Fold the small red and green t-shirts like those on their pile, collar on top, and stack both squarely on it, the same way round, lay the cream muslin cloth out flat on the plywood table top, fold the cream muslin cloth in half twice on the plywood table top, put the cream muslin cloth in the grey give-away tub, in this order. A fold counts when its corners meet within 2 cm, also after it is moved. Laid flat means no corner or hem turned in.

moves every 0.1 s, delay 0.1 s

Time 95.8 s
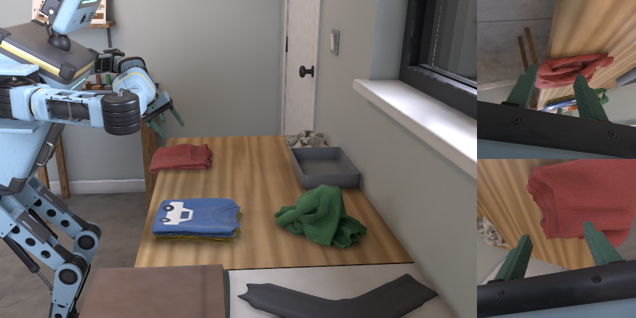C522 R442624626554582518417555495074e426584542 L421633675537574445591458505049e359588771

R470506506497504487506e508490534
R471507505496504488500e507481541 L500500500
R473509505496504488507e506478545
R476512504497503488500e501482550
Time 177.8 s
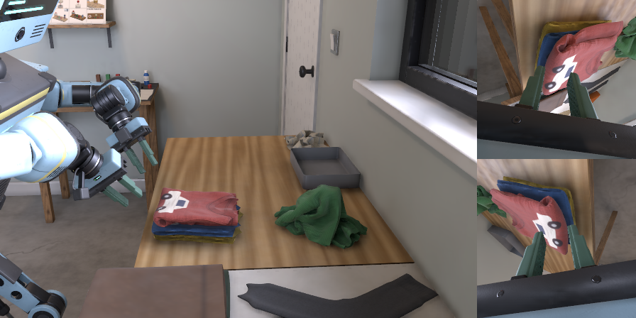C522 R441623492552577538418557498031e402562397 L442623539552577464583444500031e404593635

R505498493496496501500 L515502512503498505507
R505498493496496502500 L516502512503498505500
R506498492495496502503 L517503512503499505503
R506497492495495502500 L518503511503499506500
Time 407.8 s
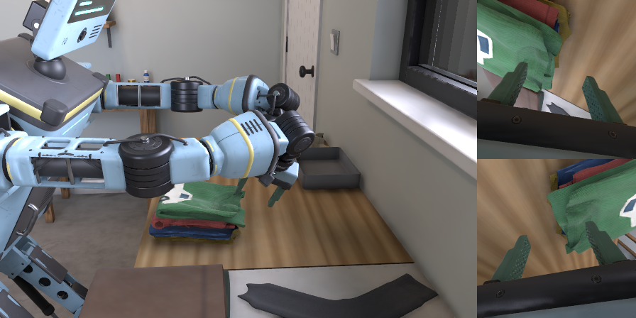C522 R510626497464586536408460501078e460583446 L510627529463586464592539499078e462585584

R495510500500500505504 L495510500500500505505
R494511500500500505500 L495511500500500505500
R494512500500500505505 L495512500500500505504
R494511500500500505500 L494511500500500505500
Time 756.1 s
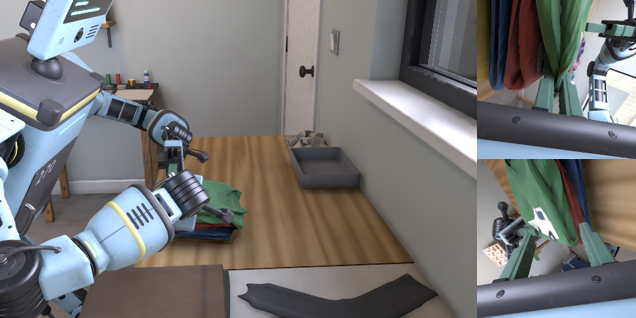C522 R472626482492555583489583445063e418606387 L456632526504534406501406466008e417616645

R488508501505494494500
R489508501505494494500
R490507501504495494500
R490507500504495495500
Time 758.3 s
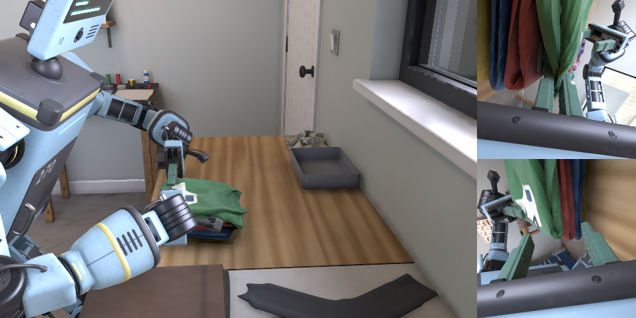C522 R464631483487547587507588454063e412611386 L456632526504534406501406466008e417616645

R497502504501500500500
R497502504501500500500
R496502505502500500500
R496501505
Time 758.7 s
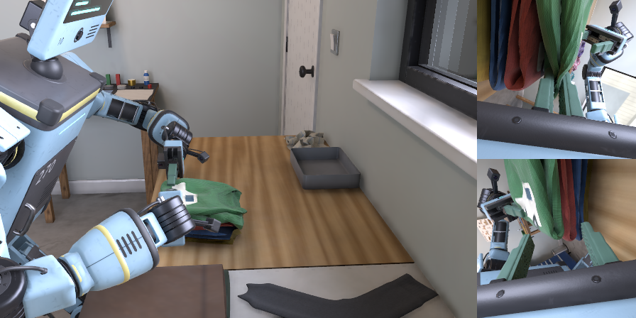C522 R463632485487545588507589456063e412612386 L456632526504534406501406466008e417616645

R497501505501500501500
R498501505501500501500
R498501505501500500497
R497501505502500500500
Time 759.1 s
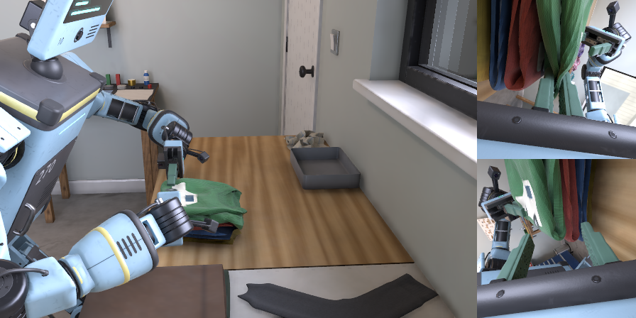C522 R462632488487543589506590457060e412613387 L456632526504534406501406466008e417616645

R497501505
R498500505501500500500
R499500505501500500500
R498500506
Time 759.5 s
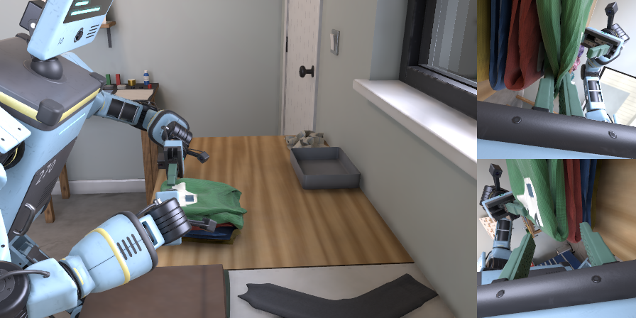C522 R461632490487541590506591459060e412614387 L456632526504534406501406466008e417616645

R498500506
R499500506501500500500
R499500506
R499500505
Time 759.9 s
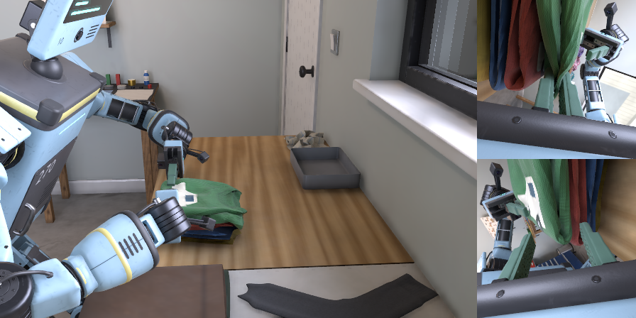C522 R460633493487540590506591460060e413615388 L456632526504534406501406466008e417616645

R499499505500500500496
R499499506
R499499506500500500492
R499500505
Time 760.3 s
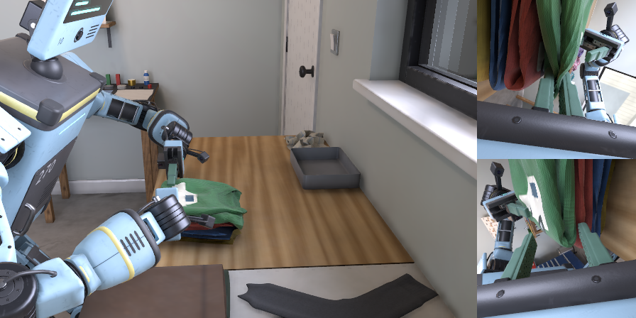C522 R460632495487540590506591460052e414616389 L456632526504534406501406466008e417616645

R499500504500500500496
R500499503
R500499503
hold
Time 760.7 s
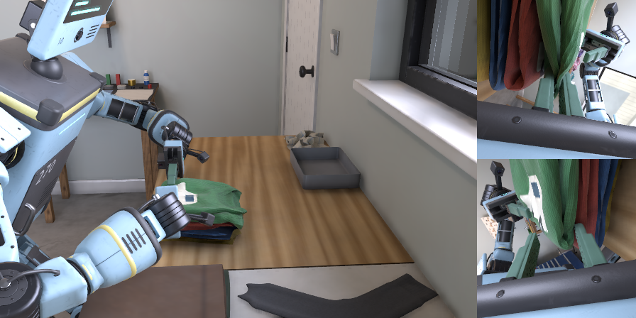C522 R460632496487540590506591460048e415616390 L456632526504534406501406466008e417616645

hold
hold
R500499501500500500497
R499499503
R499499504
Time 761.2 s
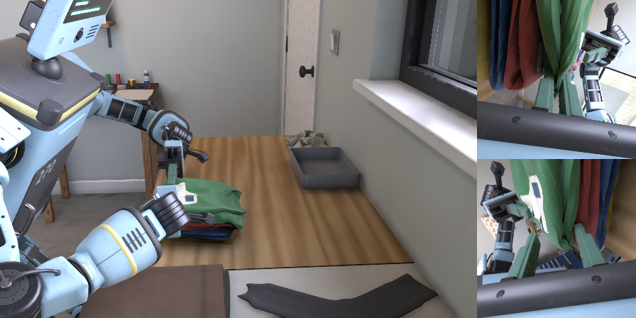C522 R459632497487540590506591460045e415616390 L456632526504534406501406466008e417616645

hold
R500500502
R500500501500500500493
hold
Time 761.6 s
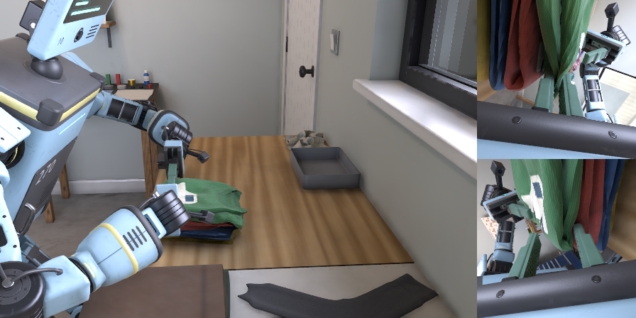C522 R459632498487540590506591460038e416617391 L456632526504534406501406466008e417616645

R500500500500500500493
hold
R500500500500500500493
R500501500
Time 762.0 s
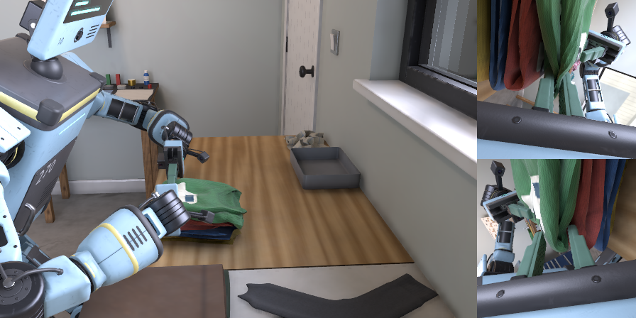C522 R459632498487541590506591460025e416617391 L456632526504534406501406466008e417616645

R500501500500500500494
R500502499
R500502499500500500494
R500502499
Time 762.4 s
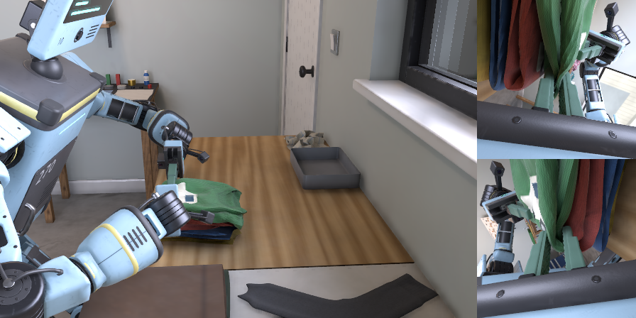C522 R459632498487541590506591460012e416617391 L456632526504534406501406466008e417616645

R500502499500500500496
R500502498
R500503498
R500503497
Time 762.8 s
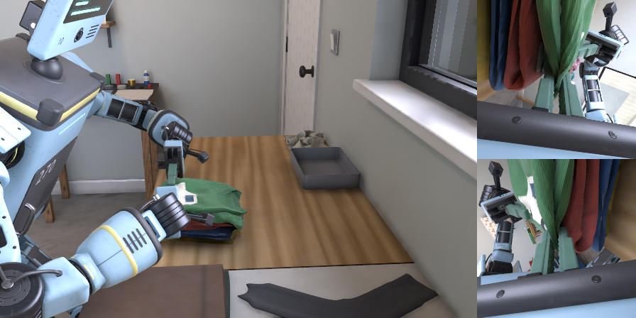C522 R459633497487541590506591460008e415617391 L456632526504534406501406466008e417616645

R500503497e499497498
R501502498
hold
hold
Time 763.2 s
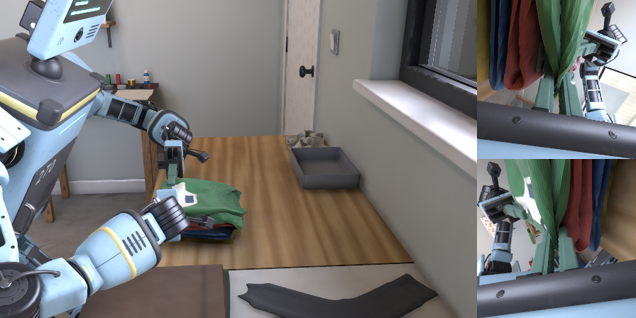C522 R460634496487541590506591460008e415616390 L456632526504534406501406466008e417616645

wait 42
R499498500 L500499500
R499495500500501500500 L500499501500501500500
R499493500500502500500 L499498501
R498493500 L499498501500502500500
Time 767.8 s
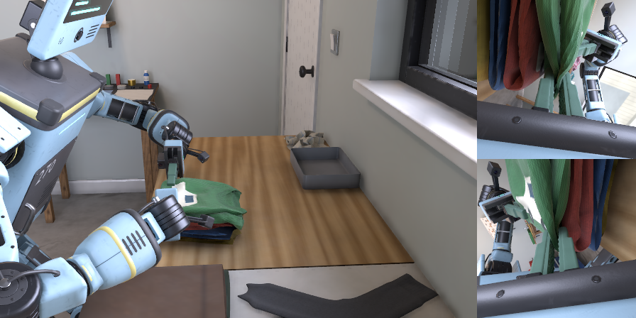C522 R459633496487541591506591460008e414616389 L456631526503534406501406466008e417616645

R497494500500502500500
R497496500500502500500 L500499501500502500500
R497498500500503500500 L499499501500503500500
R496499500500504500500 L499499501500503500500
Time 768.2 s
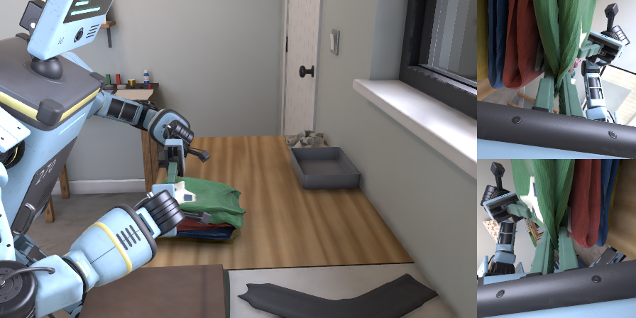C522 R458631496490541591505591460008e413614388 L456631526501534406500406466008e417616644

R496499500500505500500 L499500501500503500500
R495499501500505500500 L499500501500503500500
R494500501500505500500 L498500501500503500500
R494501501500504500500 L499499501500503500500
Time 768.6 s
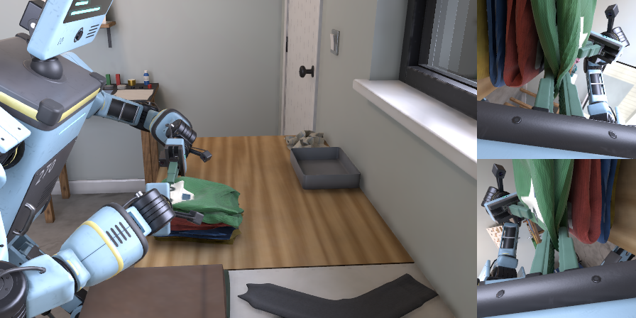C522 R456630497497541591502591459008e410613386 L456631527497534406499406466008e417616644

R494500501500504500500 L499499502500503500500
R495499501500504500500 L499500502500503500500
R495500501500503500500
R495500501501502500500 L499500501500502500500
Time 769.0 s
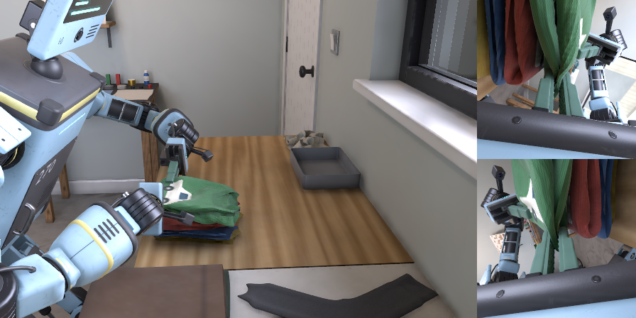C522 R454630497502541591500591459008e408612384 L455631527492534406497406466008e418617643

R497500500
R499500499500501500500 L500500500
hold
hold
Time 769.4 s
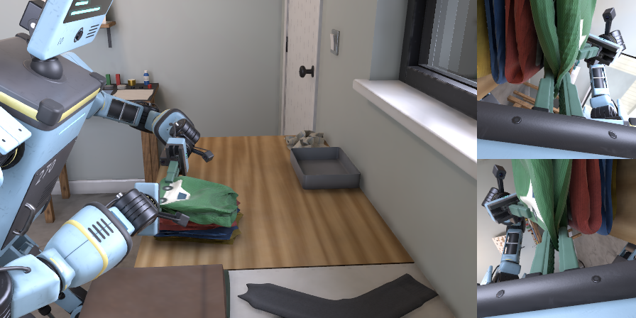C522 R453630497504540591499591460008e407611383 L455631527491534406497406466008e418617643

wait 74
R500503500 L500503500
R500505500 L500506500
R500505500 L500506500
R500504500500500500497 L500504500
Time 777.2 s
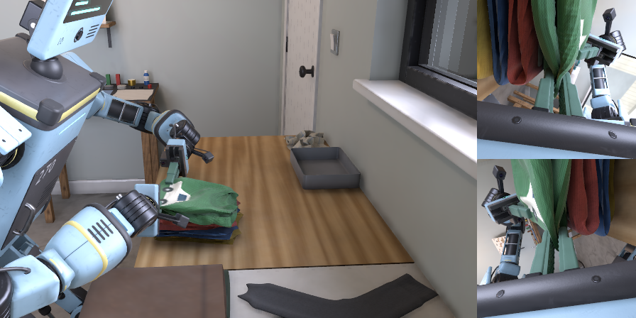C522 R453632497504540591499591460008e407612384 L455632527491534406497406466008e418618643

L500502500
R500500500500500500508 L500501500500500500506
R500498501 L500499500
R500497501500500500511 L500497499500500500510
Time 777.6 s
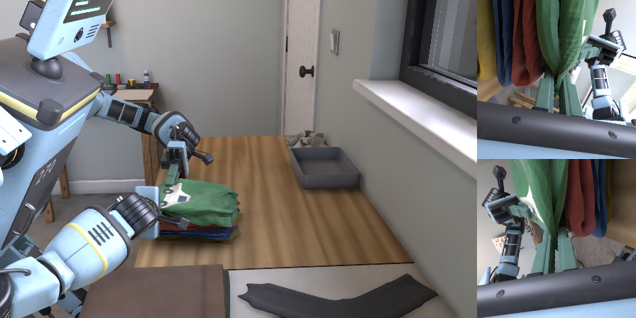C522 R453632497504540591499591460015e407612384 L455633527491534406497406466014e417618643

R500496502 L500495498
R500495502500500500510 L500495498500500500510
R500495502 L499495498
R500495502500500500509 L499494498500500500509
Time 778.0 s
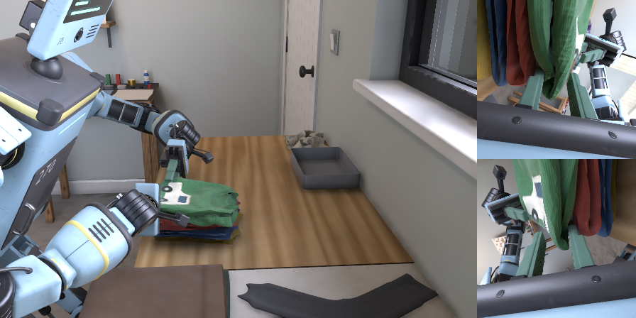C522 R453631498504540591499591460034e408612384 L455631527491534406497406466034e418617643

R500495502 L500494498
R500496502500500500508 L500496499500500500508
R500497501 L500497499
hold
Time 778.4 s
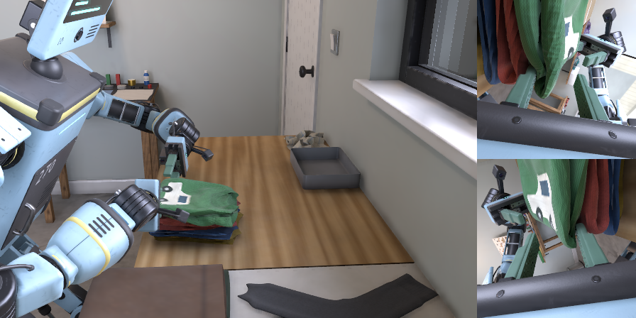C522 R453629499504540591499591460051e409612384 L455629526491534406497406466051e419617642

R500499499 L500499501
R500500497500500500505 L500500504500500500505
R500500494 L500501506
R500500492500500500503 L500501507500500500503
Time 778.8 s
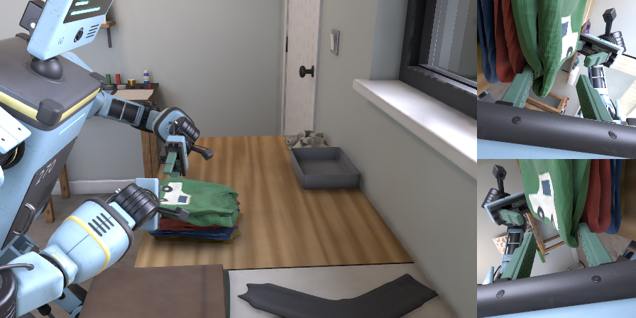C522 R453628498504540591499591460056e408611384 L455629527491534406497406466056e418617643

R500500492 L501500509
R500501492 L501500509
R499501491 L501501509
R500500491499500500500 L501501509
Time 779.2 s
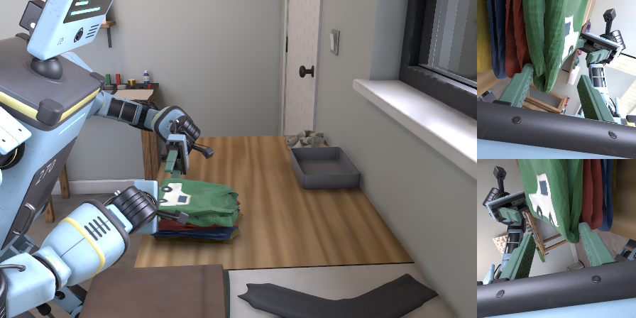C522 R453629495504540591499591460059e405610382 L455629530491534406497406466059e416616645

R500500491 L501501510501500500500
R500501490499500500500 L501501511
R499501488498500501500e494491494 L501501511501500500500
R499501488e494490494 L501501512502500500500e495491507
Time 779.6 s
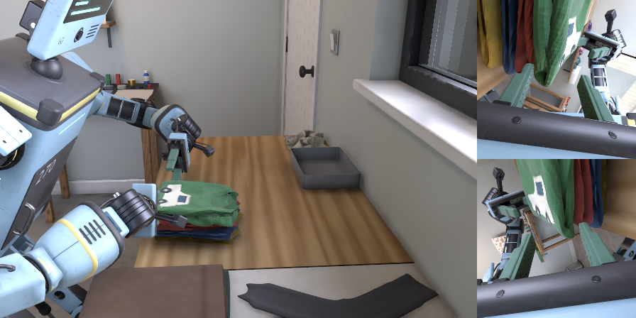C522 R452629490504542591498591458059e402607380 L456629535491535407497406465059e413614648

R500501488499500500500 L501501513
R500501488 L501501513501500500500
R500500492499500500500 L500502508
hold
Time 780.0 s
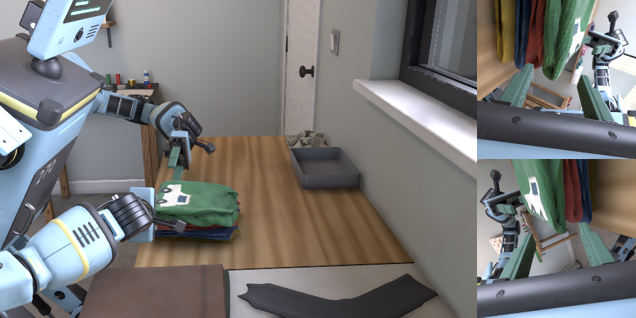C522 R452629485504543590498590457059e399604378 L456630540491537408497407463059e411611650

R500500500 L500500500
hold
hold
hold
R502495498498501500500 L502495503502498500500
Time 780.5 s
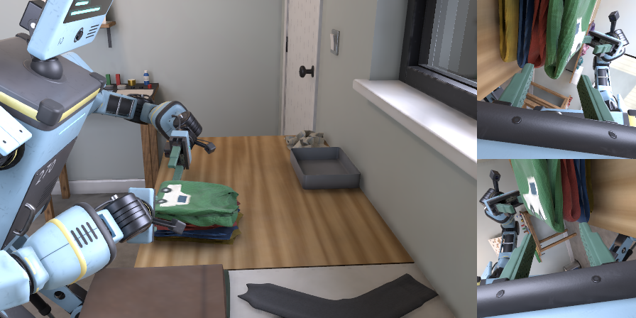C522 R452629485504544590498590456059e399604378 L456630541491537408497407463059e411611650

R504489495496503500497 L504490507504496500497
R505485493495504500500 L505487510505496500500
R505485492495504501500 L504487510505495500500
R506484492494504501500 L505486510506495500500
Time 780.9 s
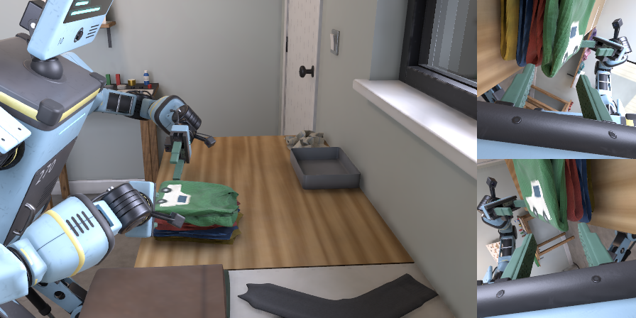C522 R454624483508549587496587451056e399600377 L457626544496542409499409458056e410606653

R507484493494504501497 L506486510506495500497
R508484494494504501500 L507486510506494500500
R509485494493505501500 L508487510506493500500
R509487494493505500500 L508488509506493500500
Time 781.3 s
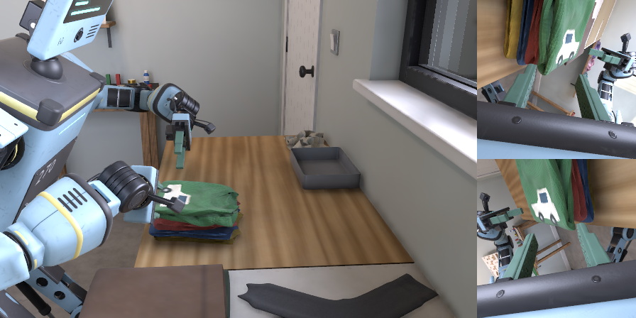C522 R457617480512557582491582444053e402596376 L460620548504550414503414450053e409600655

R510489495493505501496 L509490507507493501496
R511493497493506503500 L509493504507492503500
R511496498493507504500 L510495501505491505500
R511498499494508505500 L510496500505491507500
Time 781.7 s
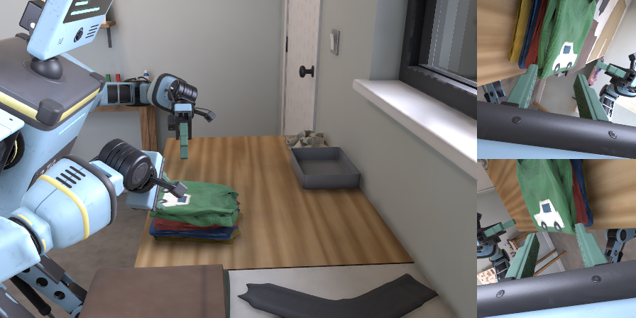C522 R461613478517565574483576437049e407595378 L464616550512558420512419443049e412597654

R512498500494509506497 L511496500505490509496
R513498500494509507500 L512496501505489510500
R514498501494509507500 L513496501504488510500
R514498502494509507500 L513497500505488509500
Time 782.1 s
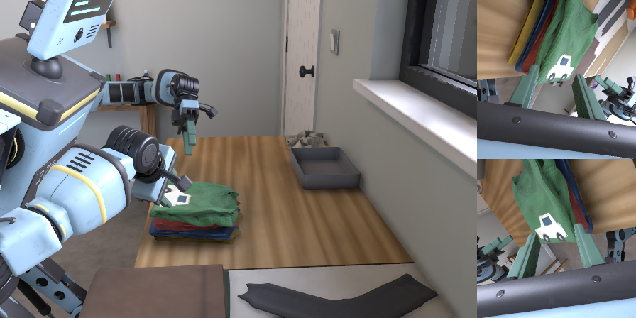C522 R467612478519573565468567434046e415594382 L469614551515566426531426441045e418596651

R514499503494510506496 L513497500505489509497
R515499504494510506500 L514497500505489510500
R515498505493509507500 L515497500505488510500
R516499505493509507500 L516497499505488510500e518492489
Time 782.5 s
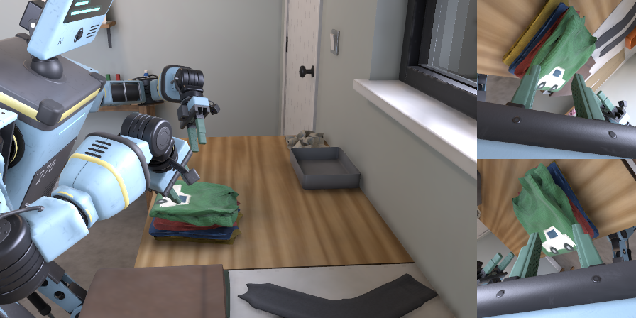C522 R473612479520581555452557434042e424592388 L475613550517573434552436443042e425594647

R516499506494510507497 L516497499504489510497
R516499507494510507500 L516498499505489510500
R517499509494509507500e522489520 L516499499505489509500
R517500510494509506500 L517498498505489509500
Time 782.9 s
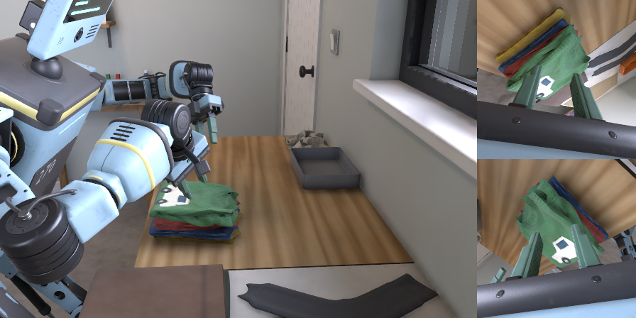C522 R480611482518588545437545437039e434589396 L482612550516580442570449449039e433591641

R517499510494509506497 L517498498504489509497
R516499511494509506500 L517498497504489509500
R516500512494508506500 L517499497504490509500
R516500513495508506500 L517499497504490508500
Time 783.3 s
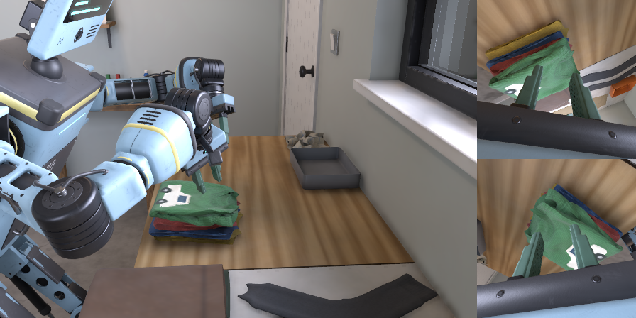C522 R487611486514593535425533443036e443585407 L490611549514586450583463459036e440589634

R516500513495508506497 L517499497504490508497
R516499513495508505500 L517499497504491508500
R516500513495507505500 L517500496504491507500
R515500514496507505500 L516500496504492507500
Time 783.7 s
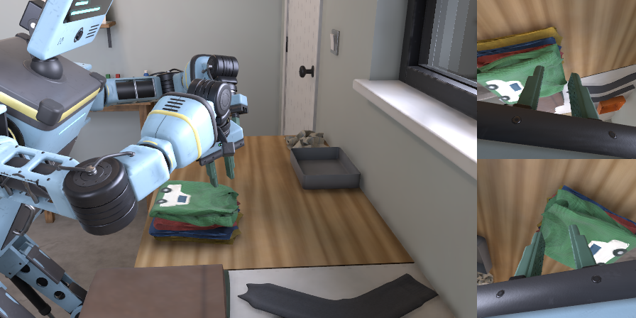C522 R494611492509596526416522450033e450582418 L497611548509590457592476470033e446586626

R514500514496507505500 L515499496503492507500
R514499513496506504500 L514500496503492506500
R513500513496506504497 L514500496503493506497
R513501513496505504500 L514500496503494506500
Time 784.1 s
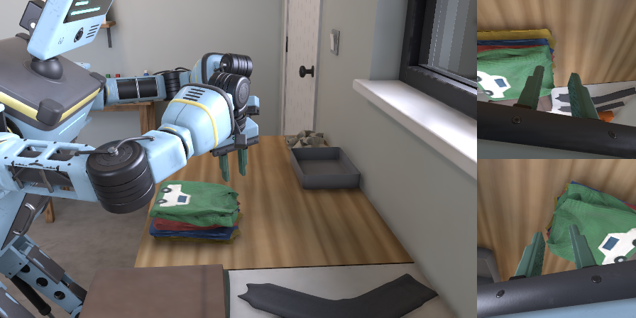C522 R501611498503598519410511458030e454579430 L504611546504593463598488481030e451583619

R511500512497505503500 L512500496502494505500
R507500507498503501500 L507500497
R502500502
R500500500500500500500 L500500500501500500500
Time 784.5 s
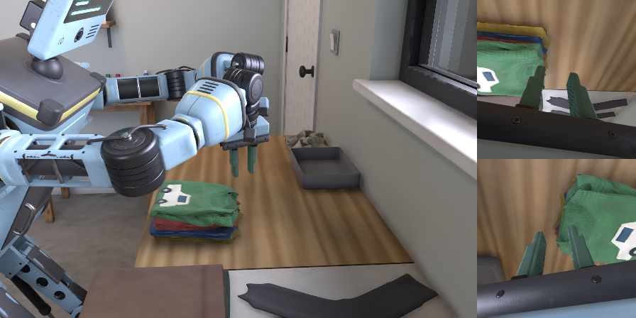C522 R504611502501599515408507462030e456577436 L508611545502594465599493487030e453582614

hold
L500500500
hold
hold
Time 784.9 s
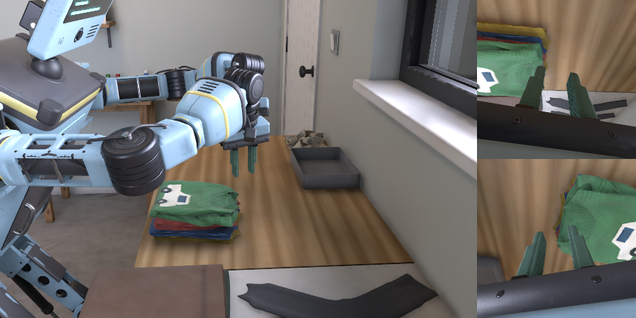C522 R504611501501599515408507462030e456577436 L508611545502594466599493487030e453582614

B500501500
B501503501
L500500500 B502507502
B504511502
B505515503
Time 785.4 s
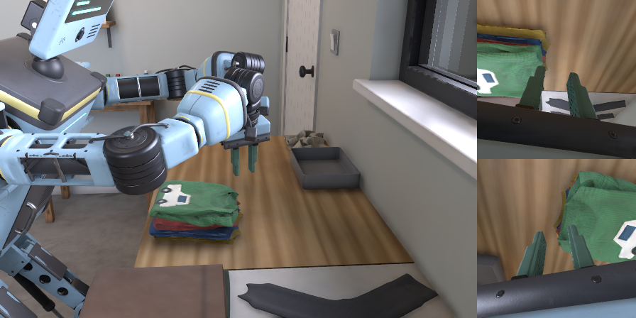C522 R505611505501599516408507462030e457577439 L508611548502594466599493487030e454582617

B506518504
B507521505
B508524505
B509527505
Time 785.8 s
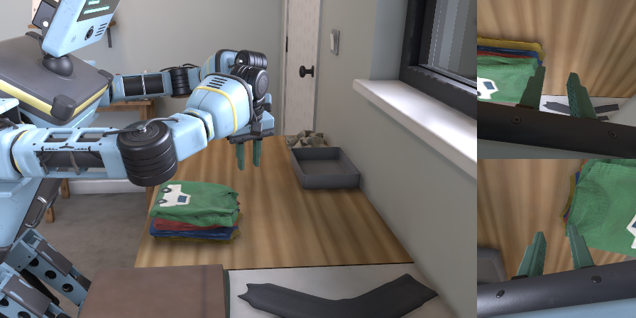C522 R509611515501599516408507461030e461577450 L511611559502594466599493488030e456582627

B510530506
B511532507
B512534508
B512536508
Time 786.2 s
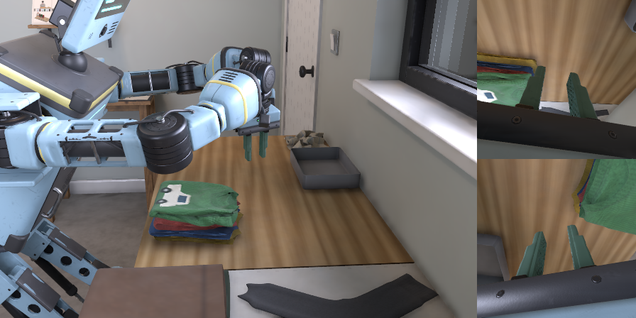C522 R514611532501599516409507459030e467577465 L515611575503594466599493490030e458582643

B512537508
B512538508
B513539508
B513539508
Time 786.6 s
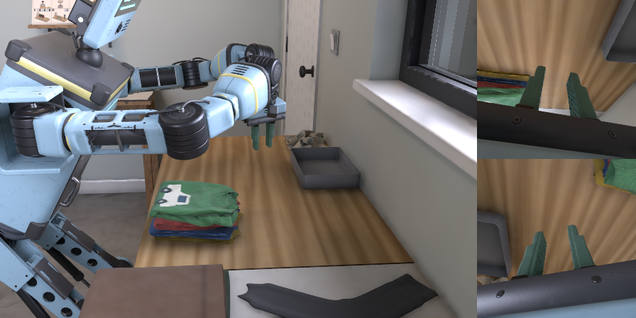C522 R519611552500599516410507457030e474577484 L520611596504594466600493493030e461582662

B513539508
B513538508
B512538508
B512537508
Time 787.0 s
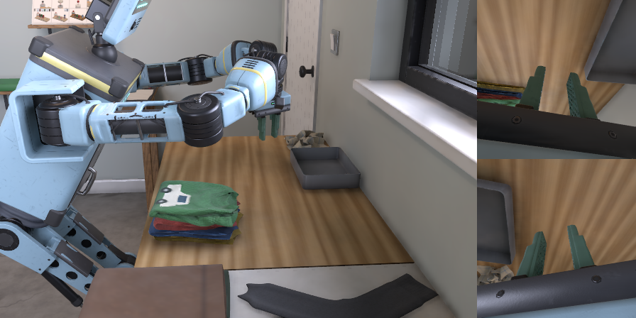C522 R524611573500599516411507454030e481577504 L524611616505594466600493495030e463582681

B512535508
B511533508
B510531507
B510529506
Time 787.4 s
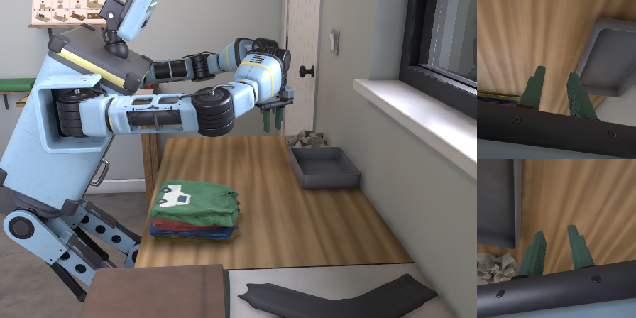C522 R528611591499599515412507452030e487577521 L527611635505594466600493497030e465582698

B509526505
B508523505
B507520504
B505517504
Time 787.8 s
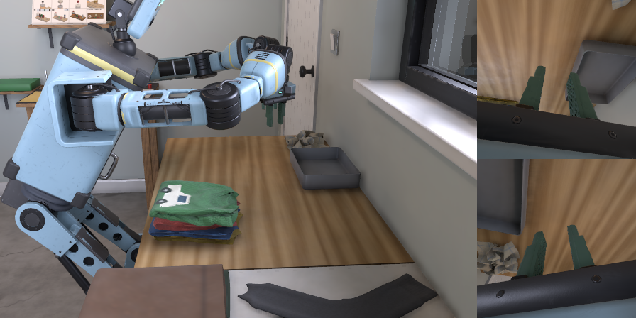C522 R531611604499599515413507451030e490577533 L529611648506594466600493499030e466582709

B504513503
B503510502
B502506501
hold
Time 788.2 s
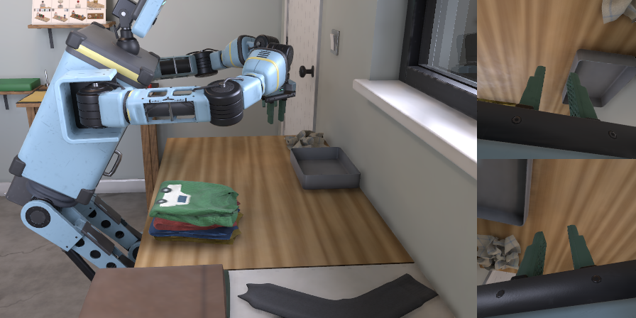C522 R531611610499599515413507450030e492577539 L529611653506594466600493500030e466582715

B501501500
hold
B501502501
B501503501
